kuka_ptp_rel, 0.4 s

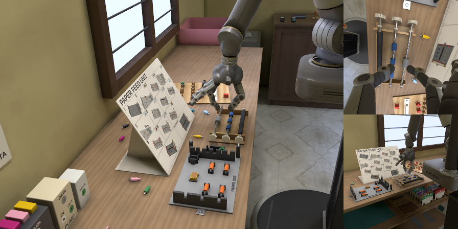R joints -43 21 -26 138 19 24 -22, 419 121 102, 8 2 -100, 98 20 8, 30, tips 0 -28 176, 30 124 157, 0 26 178, -30 124 158. Torso joints 783. Base. Camera 147 1275 686, 35 -81 -46, -93 -37 -6

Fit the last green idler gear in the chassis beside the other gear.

PTP_REL {A1 19.39, A2 2.71, A3 2.48, A4 -5.71, A5 0.23, A6 3.49, A7 -19.46}
GRIP(29.5)
